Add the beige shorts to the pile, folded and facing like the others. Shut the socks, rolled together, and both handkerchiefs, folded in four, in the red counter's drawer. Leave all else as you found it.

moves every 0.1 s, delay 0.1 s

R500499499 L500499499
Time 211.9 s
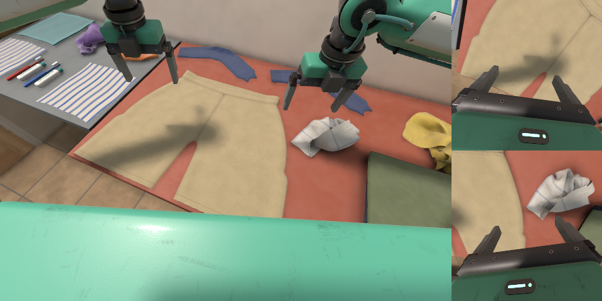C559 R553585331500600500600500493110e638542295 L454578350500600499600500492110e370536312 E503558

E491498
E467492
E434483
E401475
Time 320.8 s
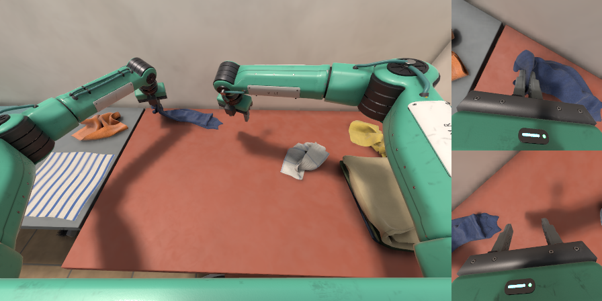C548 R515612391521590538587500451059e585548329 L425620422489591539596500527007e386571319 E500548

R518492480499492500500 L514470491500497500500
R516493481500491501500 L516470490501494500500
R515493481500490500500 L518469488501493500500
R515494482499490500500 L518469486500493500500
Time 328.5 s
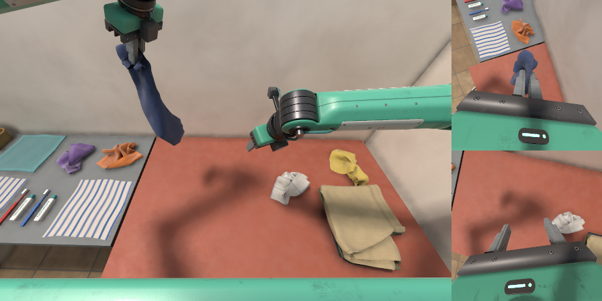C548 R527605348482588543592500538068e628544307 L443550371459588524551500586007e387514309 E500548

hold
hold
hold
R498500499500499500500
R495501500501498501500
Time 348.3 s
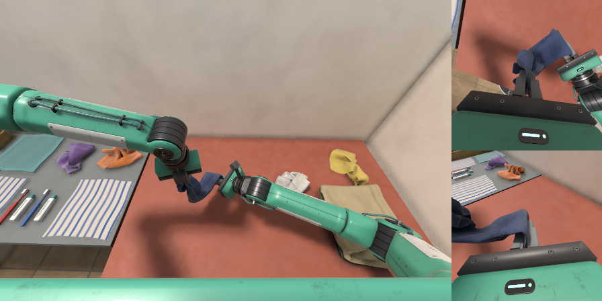C548 R486655352425542551552490585004e611631282 L469624324498599511597499525007e381543316 E500548

L500510495499495500500
L500505496
hold
hold
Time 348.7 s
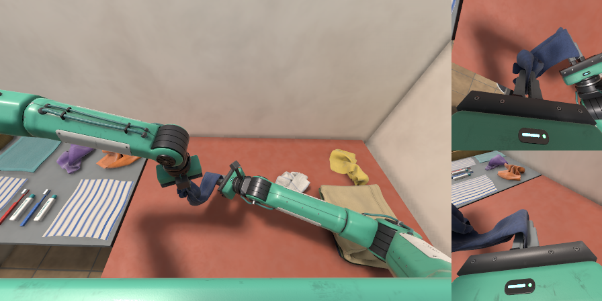C548 R486655352425542551552490585004e611631282 L469628323497600509595500531007e382547317 E500548

hold
hold
hold
R499498499501500500500
R497496500502499499500
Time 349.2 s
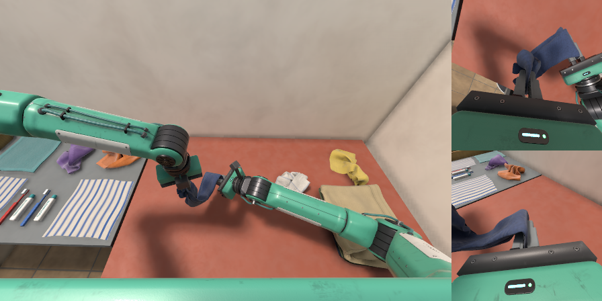C548 R486655352425542551552490585004e611631282 L469628323497600509595500531007e382547317 E500548

R494492500502497499500 L500500499
R492489501503495498500e500484520
R490486501505493498500e501478526
R489484502506492497500e501473530
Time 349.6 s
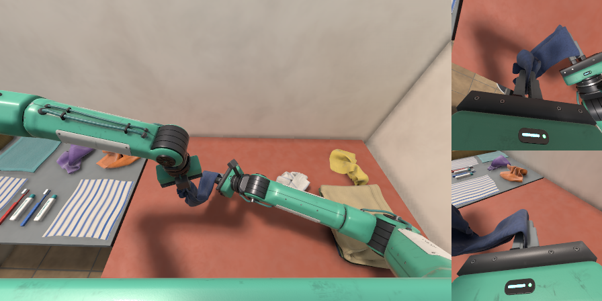C548 R484653353424541550549486586004e610628286 L469628323497600509595500531007e382547317 E500548

R489483501506492497500e500470532
R490482501507491497500e500465533
R491483501507489497500e500462532
R493482501508489497500e500458531
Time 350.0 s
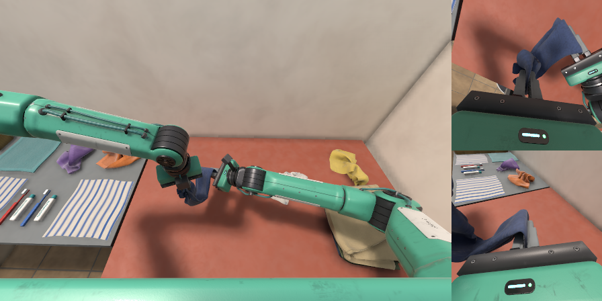C548 R479646353420540544537476590004e611616298 L469629323497600509595500531007e382547317 E500548

R494482501509489498500e500457529
R497482501510488498500e499456527
R499483502510488498500e499457523
R503484503510489498500e499458519
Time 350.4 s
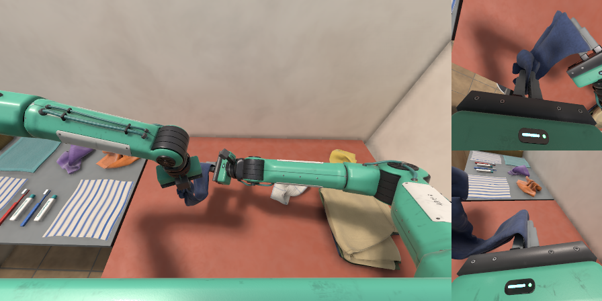C548 R476639354414538535521463590004e611599309 L469629323497600509595500530007e382547317 E500548

R505485504510490499500e500462515
R508486505509491499500e503467510
R509487504508492499500
R508490504506494500500
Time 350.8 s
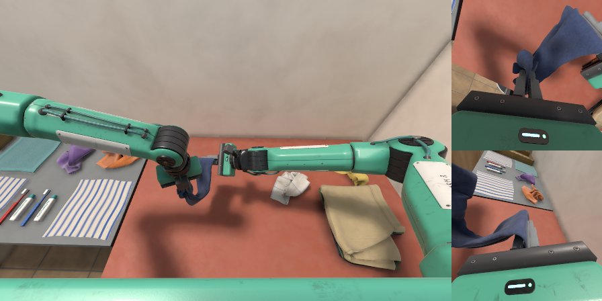C548 R479633356411535527507450586004e612584315 L469629323497600509595500530007e382547317 E500548

R505494502504496500500
hold
hold
hold
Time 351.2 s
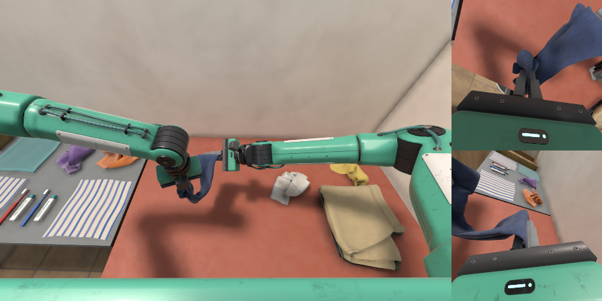C548 R481630358409534524501444583004e613578316 L469629323497600509595500530007e382547317 E500548

hold
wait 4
L498502504
L495505509
L492509515
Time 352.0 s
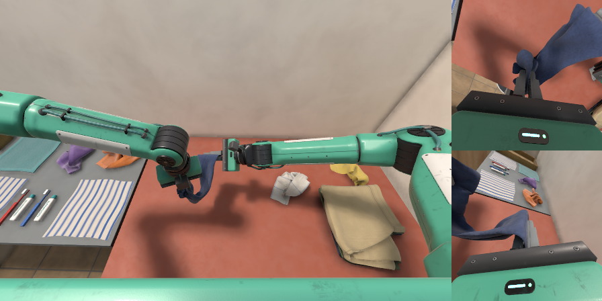C548 R481630358409534524501445583004e613578316 L469629323497600509595500531007e382547317 E500548

L491512520
L492511518
L494507512500500500528
L497503506
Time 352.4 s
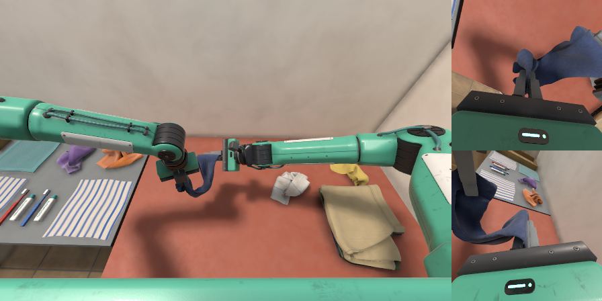C548 R481631357409534524501445583004e613578316 L465634331497600509595500531007e379550315 E500548

hold
L500499499
L499498499500500500503
L497493499
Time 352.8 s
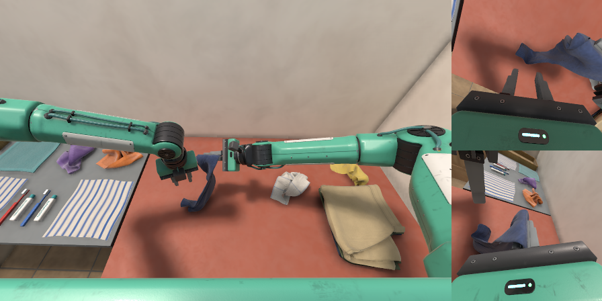C548 R481630357409534524501445583004e613578316 L464635333497600509595500531035e379551315 E500548

L495487499500500500505
L492480498e491487492
L490475498500500500507e490485490
L487472499e487486487
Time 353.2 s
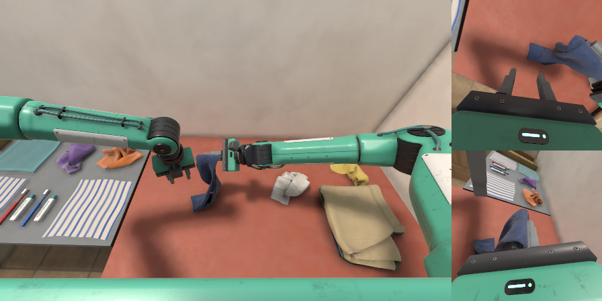C548 R481630357409534524501445583004e613578316 L462630333498600508595500530043e376548312 E500548

L484472500500501500504e484488484
L484478501500505500500e486491485
L485483503500510500504
L485486507500514501500
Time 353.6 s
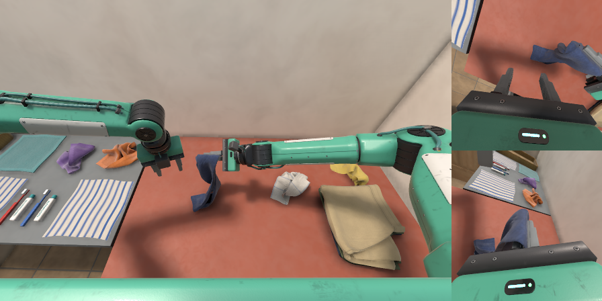C548 R481630358409534524501445583004e613578316 L456619333498600509596499528053e370542306 E500548

L486488511500514501504
L487489516500514500500
L487490519500514500504
L487492522501514500500
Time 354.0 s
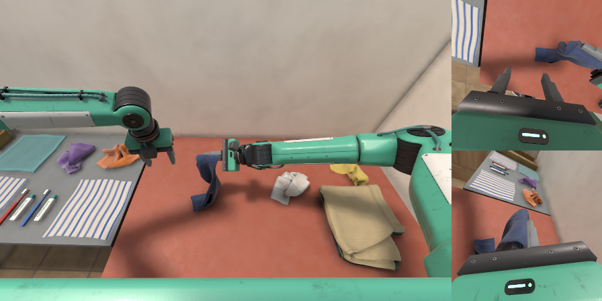C548 R481631358409534524501445583004e613578316 L450614338500600509600500507061e365541301 E500548

L488494523501513500503
L490495523500512501500
L492496520500510501500e503498503
L495498515501507500500
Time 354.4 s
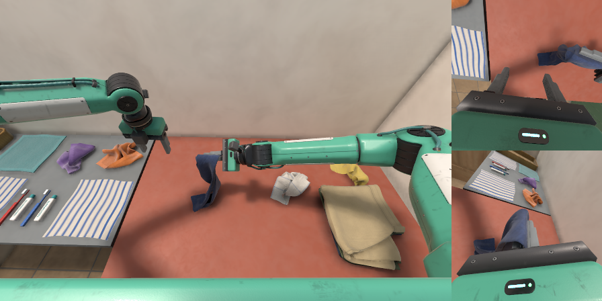C548 R481631358409534524501445583004e614578316 L445611349502600509599499487068e363542299 E500548

L497499510501505500500
L498499505
hold
hold
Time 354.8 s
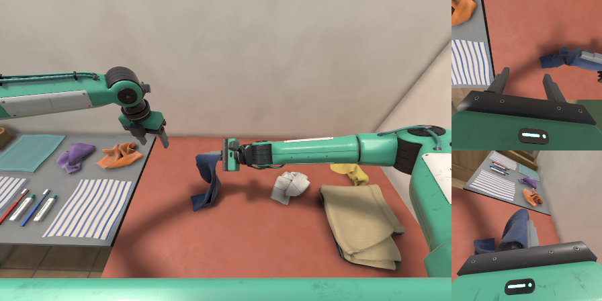C548 R481630357409534524501445583004e614578316 L442611354502600509598500479068e364542300 E500548

hold
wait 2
L502499499
hold
hold
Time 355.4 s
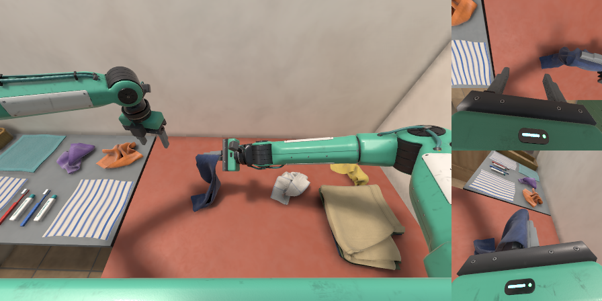C548 R481630357409534524501445583004e614578316 L443611354502600509598500479068e364542300 E500548

hold
R501499499494503502500
R501499499486505504500
R501499498479508506500
R500499499473510507500
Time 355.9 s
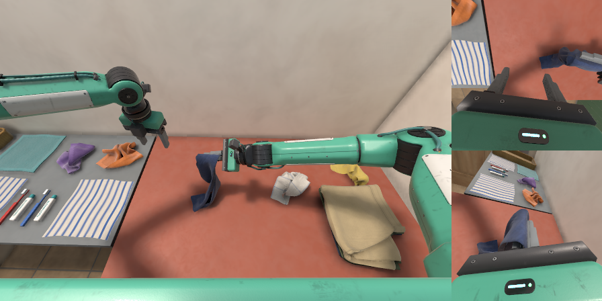C548 R481630357409534524506453588004e614579316 L443611354502600509598500479068e364542300 E500548

R500499499470511508500
R500499499469512508500
R501499498469512508500
R501499498469512508500
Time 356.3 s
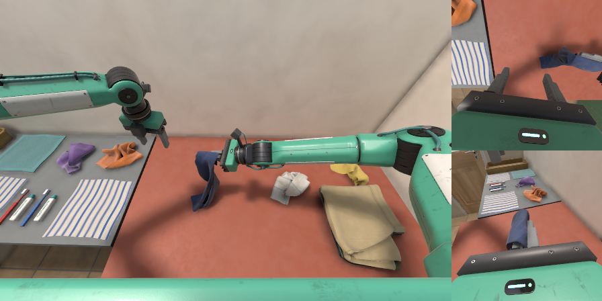C548 R481630358409534524524496597004e614579316 L443611354502600509598500479068e364542300 E500548

R501499499469512508500
R500499499470511508500
R500499499470511508500
R500499498469512508500
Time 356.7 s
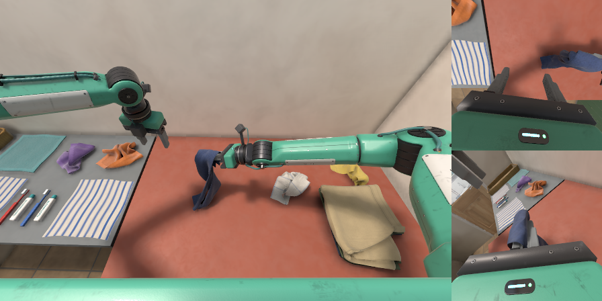C548 R481630358409534524537537585004e614579316 L443611354502600509598500479068e364542300 E500548

R500499498469512508500
R501499498469512508500
R501499498470511508500
R500499498470512509500
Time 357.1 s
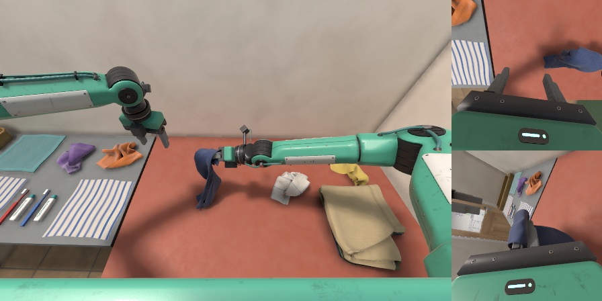C548 R481630358409534524542574552004e614578316 L443611354502600509598500479068e364542300 E500548

R499499498470512508500
R500499497470511508500e494487506
R500498498469512508500e492478509
R499499497469512508500e491483508
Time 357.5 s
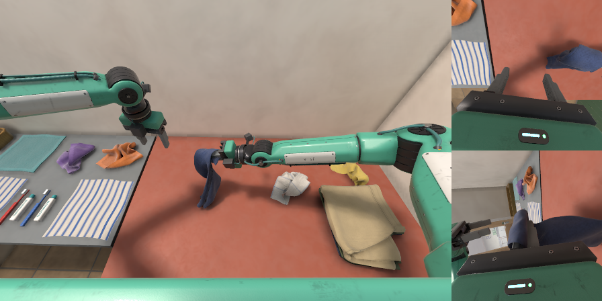C548 R481630358409534524535594500004e613576317 L443611354502600509598500479068e364542300 E500548

R499499497469512508500e493488506
R500499497469512508500e495492504
R500498497470512508500e496494503
R500498497471511508500e497497502
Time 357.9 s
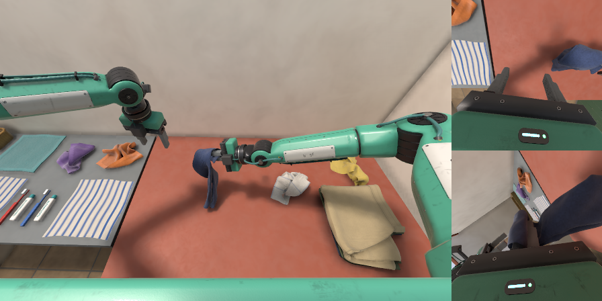C548 R481631358409534524519586452004e611571319 L443611354502600509598500479068e364542300 E500548

R499499497476509506500
R499499497482507505500e496500502
R500499497490504503500 L501498499
hold
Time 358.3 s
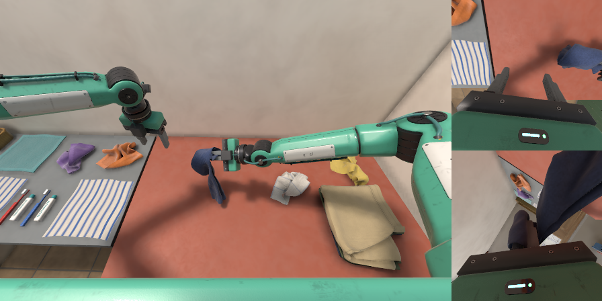C548 R481631358409534524503564423004e611570319 L443611354502600509598500479068e364542300 E500548

hold
hold
hold
R499498497
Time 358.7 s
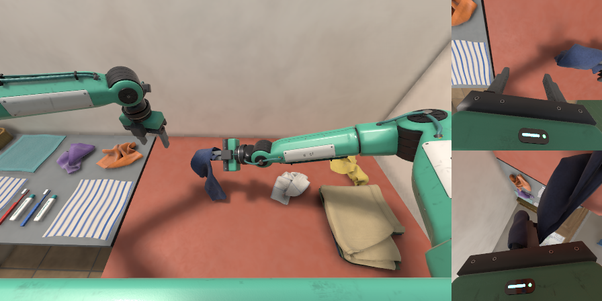C548 R481631358409534524502562421004e611570319 L443611354502600509598500479068e364542300 E500548

R499498496
hold
hold
hold
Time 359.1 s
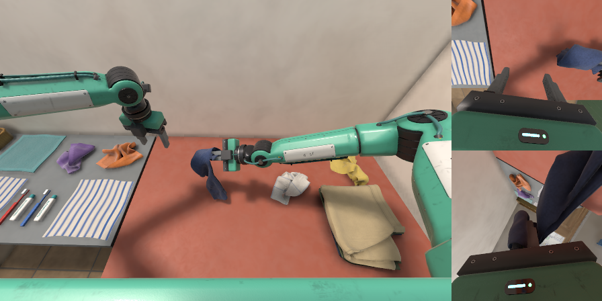C548 R481630358409534524502562421004e611570319 L443611354502600509598500479068e364541300 E500548

hold
hold
hold
hold
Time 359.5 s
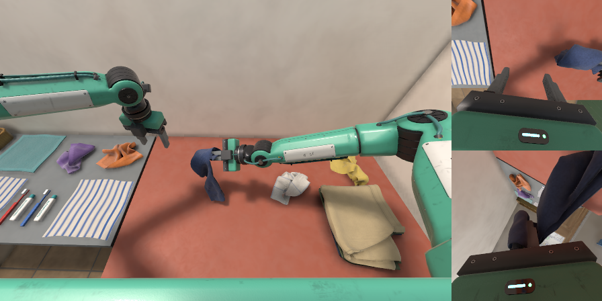C548 R481630358409534524502562421004e611570319 L443611354502600509598500479068e364542300 E500548

hold
hold
hold
hold
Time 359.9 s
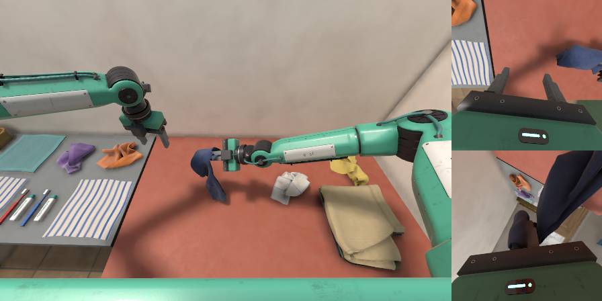C548 R481630358409534524502562421004e611570319 L443611354502600509598500479068e364542300 E500548

R499499496499501500500
hold
R498499497498501500500
R498499497497502500500e496500502
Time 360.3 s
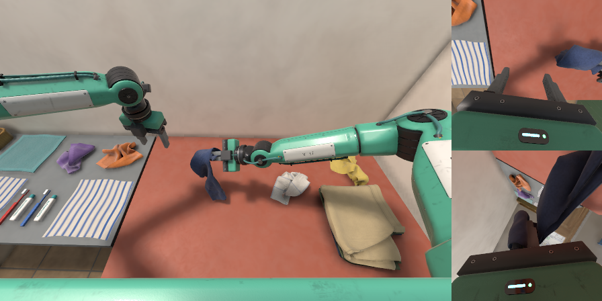C548 R481631357409534524502561421004e611570319 L443611354502600509598500479068e364542300 E500548

R498499496496503501500e495496503
R496499496494504501500e490490506
R495500495489506502500e482480510
R493500495479511504500e477473512
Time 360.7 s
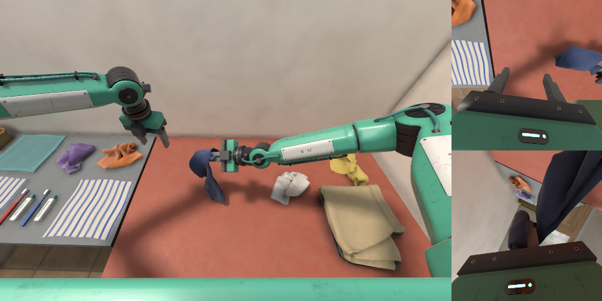C548 R480631357410535526498556417004e608566321 L443611354502600509598500479068e364542300 E500548

R492501494466517508500e488491506
R493502494458519512500e504524497
R497501495460516515500e519546488
R500499496464513516500e522554483
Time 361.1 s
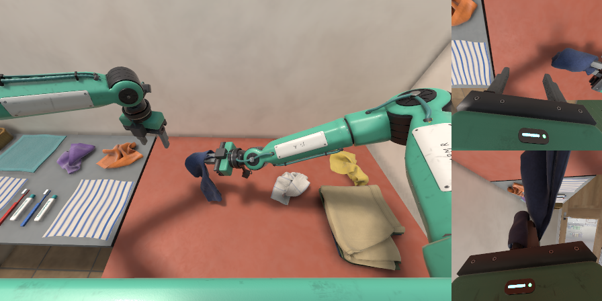C548 R477632355412537528475513404004e604563324 L443611354502600509598500479068e365542300 E500548

R501497497468512516500e520554480
R501498498471511516500
R502498498474509516500
R503498499477508516500
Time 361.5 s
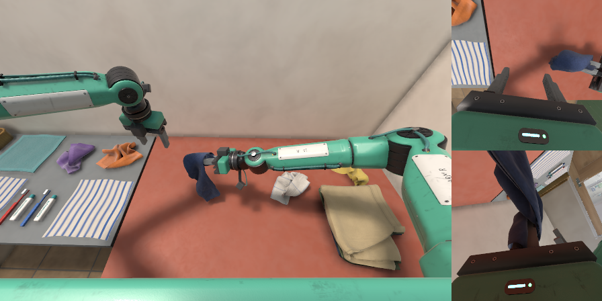C548 R476631354409530528461460417004e611583316 L443611354502600509598500479068e364541300 E500548

R504498500480508515500
R504498500483508513500
R505498500485507512500
R505498500487506511500
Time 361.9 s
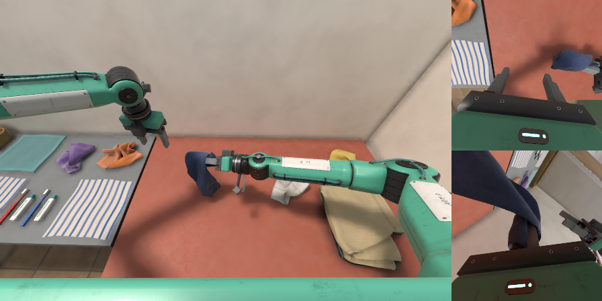C548 R477631355407520530465431436004e615601307 L443611354502600509598500479068e364542300 E500548

R506499501490505509500
R505499501492505508500
R505499500493504506500
R504499500495502504500
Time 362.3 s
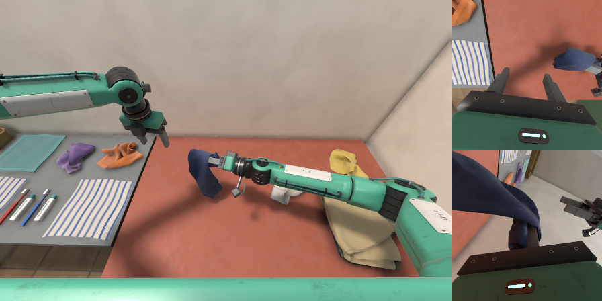C548 R480631356407511536472416454004e615611298 L443611354502600509598500479068e364542300 E500548

R503499500498501503500
hold
hold
hold
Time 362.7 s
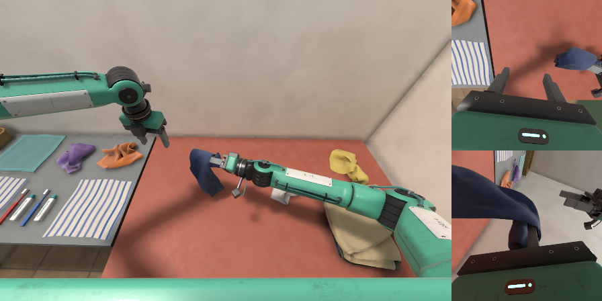C548 R481631356408508538475412459004e616615295 L443611354502600509598500479068e364542300 E500548

hold
hold
hold
R501499500
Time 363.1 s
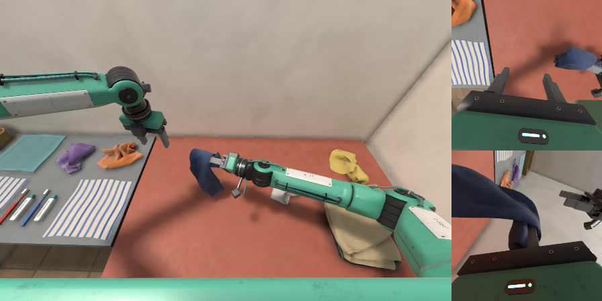C548 R481631356408508538475412459004e616615295 L443611354502600509598500479068e364542300 E500548

hold
hold
hold
hold
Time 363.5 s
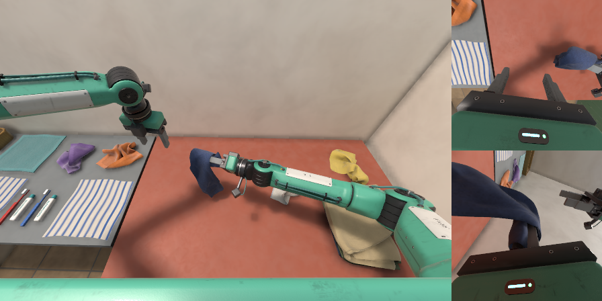C548 R481631356408508538475412459004e616615295 L443611354502600509598500479068e364542300 E500548

hold
hold
hold
hold
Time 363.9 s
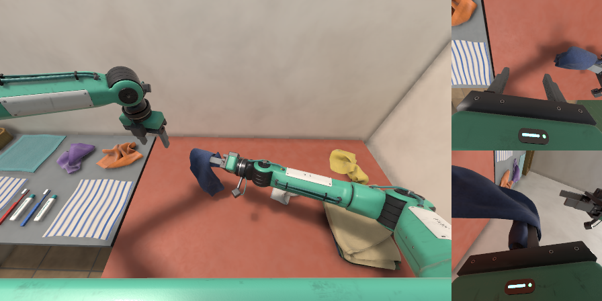C548 R481631356408508538475412459004e616615295 L443611354502600509598500479068e364542300 E500548

hold
hold
R500499499499500500500
R500499499498500500500
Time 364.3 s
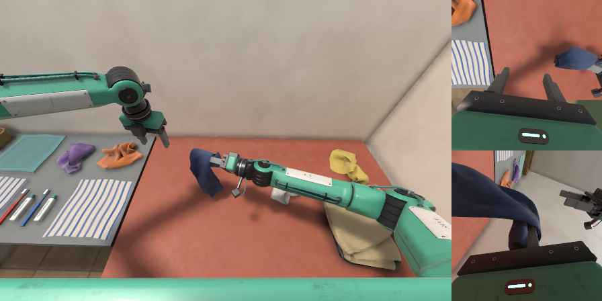C548 R481631356408508538475412459004e616615295 L443611354502600509598500479068e364542300 E500548

R499498499496500500500
R499498499494501500500
R498498499492501500500
R498498499490501499500
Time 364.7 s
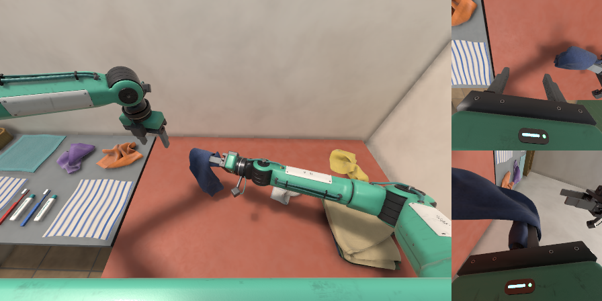C548 R480630356408510538475410464004e616612298 L443611354502600509598500479068e364542300 E500548

R498498499488501499500
R498499500485502500500e498481514
R498499500483503500500
R498499499480504499500e497477516
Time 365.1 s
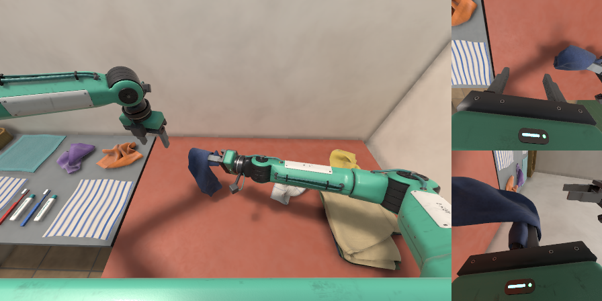C548 R479630357409518537474405481004e616604303 L443611354502600509598500479068e364542300 E500548

R499500499477504500500
R499501499474505501500
R500501499472506501500e495475515
R501501498471507501500
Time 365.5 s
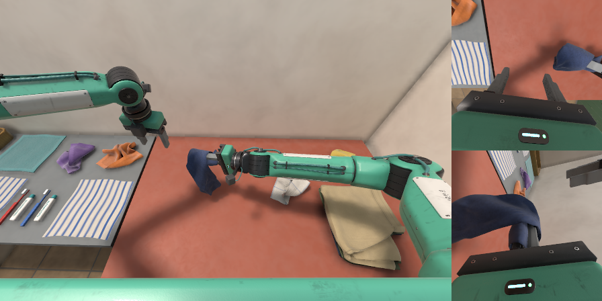C548 R478631357411529535475404515004e614594310 L443611354502600509598500479068e364542300 E500548

R501501498470508503500
R501500498469508504500e494478511
R501500498470508505500
R501500498471508505500
